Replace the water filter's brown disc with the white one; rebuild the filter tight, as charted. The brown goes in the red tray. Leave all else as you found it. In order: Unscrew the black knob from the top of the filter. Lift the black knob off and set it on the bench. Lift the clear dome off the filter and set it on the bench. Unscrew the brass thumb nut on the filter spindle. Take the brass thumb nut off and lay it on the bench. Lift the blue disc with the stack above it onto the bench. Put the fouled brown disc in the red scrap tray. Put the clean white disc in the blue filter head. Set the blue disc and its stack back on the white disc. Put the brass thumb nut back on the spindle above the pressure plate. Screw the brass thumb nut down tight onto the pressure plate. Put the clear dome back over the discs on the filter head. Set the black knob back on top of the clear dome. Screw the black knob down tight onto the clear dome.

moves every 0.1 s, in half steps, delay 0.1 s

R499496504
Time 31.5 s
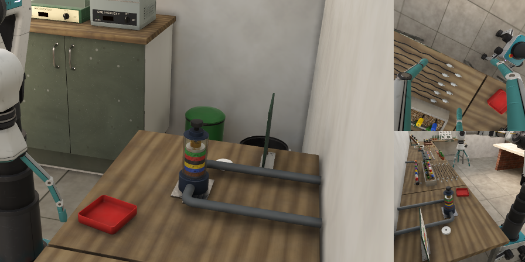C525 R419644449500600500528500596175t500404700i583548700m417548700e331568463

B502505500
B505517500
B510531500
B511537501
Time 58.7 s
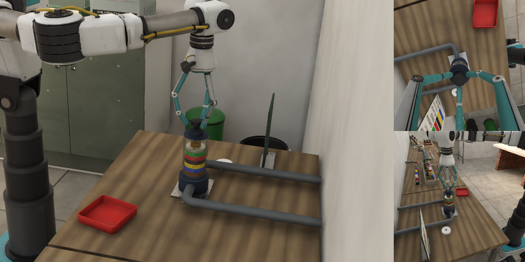C525 R507634557500600500475500597039t500474700i523513700m478513699e434568507

R497498503500654500500
R499498502500654500500
R499498504500628500500
R499496504500580500500
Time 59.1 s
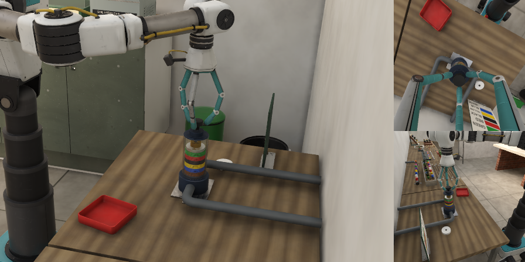C525 R507634557500600500549500587039t500474700i523513700m478513699e434569507

R499496504500538500500
hold
hold
hold
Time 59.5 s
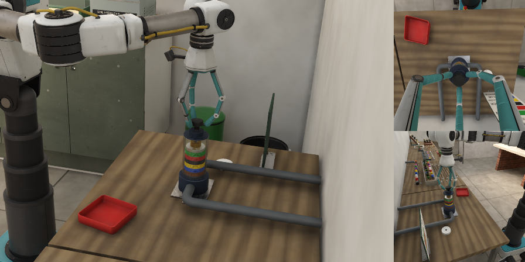C525 R507634557500600500569500572039t500474700i523513700m478513699e434569507

R497498501500496500500t500503500i497499500m502498500
R497498501500494500500t500506500i495497500m504497500
R497498501500494500500i495497500
R499498502500486500500t500506500i495497500m504498500
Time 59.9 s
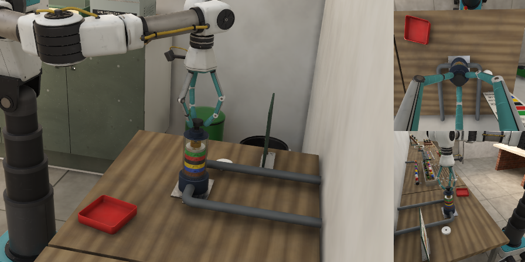C525 R507634557500600500568500574031t500478700i519511700m480511700e434569507

R499498504500446500500t500502500i498499500m501500500
R499498504500402500500t500507498i491495497m509495498
R499498504500368500500t500514495i484490493m517491494
R499498502500352500500t500518493i479487491m522488491
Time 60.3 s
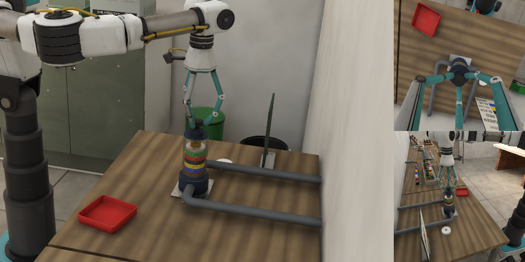C525 R507634557500600500530500595028t500479700i517510700m481510700e434569507

R499498504500348500500
R499498504500346500500m521489492
R499496504498346499500
R499496504499346497500
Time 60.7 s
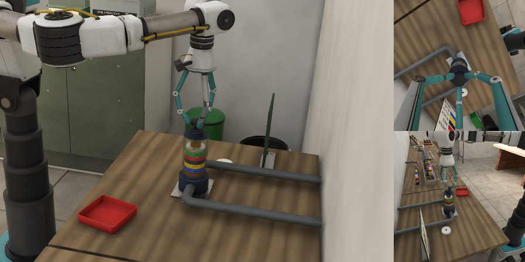C525 R507634556500600500447500585027t500480699i517510699m482510699e434569507

R499496504501346498500
R499496504500346500500
R499496504500346500500
R498496506500346500500
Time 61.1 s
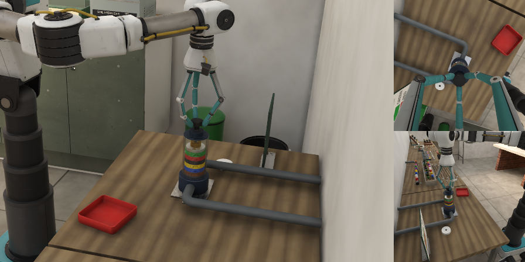C525 R507634556500600500400500504027t500480699i517510699m482510699e434569507

R498496506500346500500
R498496506501346498500
R499496504501346498500
R497496503501346498500
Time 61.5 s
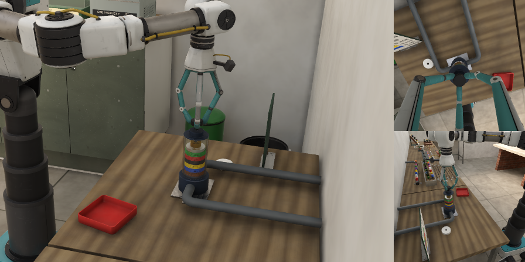C525 R507634557500600500433500426027t500480699i517510699m482510699e434569507

R497496503500346500500e497498497
R499496504500346500500
R499496504500346500500
R497496503500346500500
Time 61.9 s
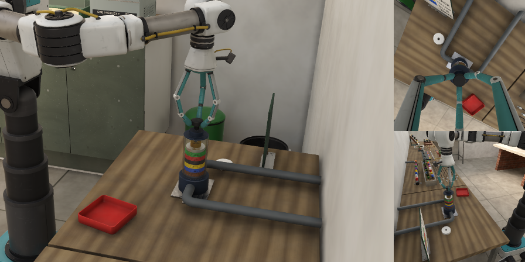C525 R507634557500600500514500401027t500480699i517510699m482510699e434569507

R497496503500346500500
R497496503500346500500
R497496503500346500500
R499496504500346500500t500515496i480486492
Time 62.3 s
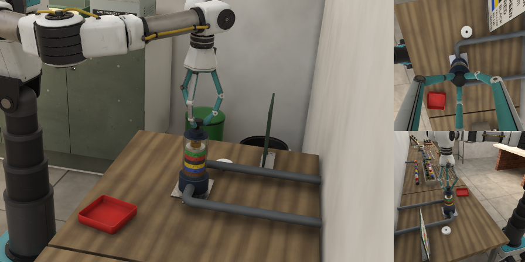C525 R507634557500600500578500438027t500480699i517510699m482510699e434569507

R499496502500348500500
R499496502500354500500
R499498504500394500500
hold
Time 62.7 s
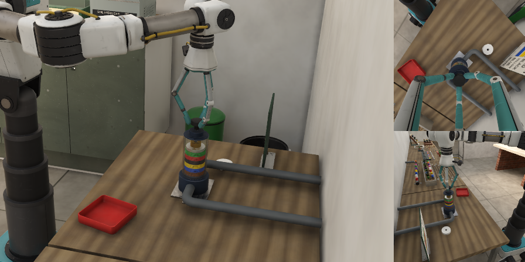C525 R507634557500600500599500513027t500480699i517509699m482510699e434569507

hold
hold
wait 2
R497498501500504500500t500508498i490494497m511494497
R497496501500516500500t500499500i500500501m500500501
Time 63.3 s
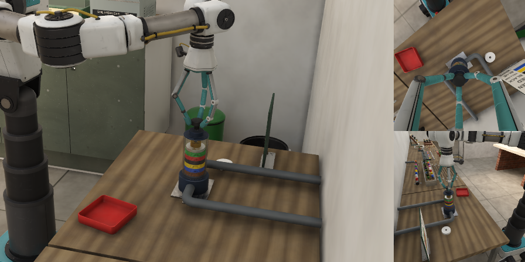C525 R507634557500600500598500522028t500479699i517510699m482510699e434569507

R497498501500554500500i501500500m499500500
R499498502500594500500t500498500i501501500m499500500e500496500
R499498502500626500500t500498500i501501499m498500499
R499498502500640500500t500497500i501502500m498501500
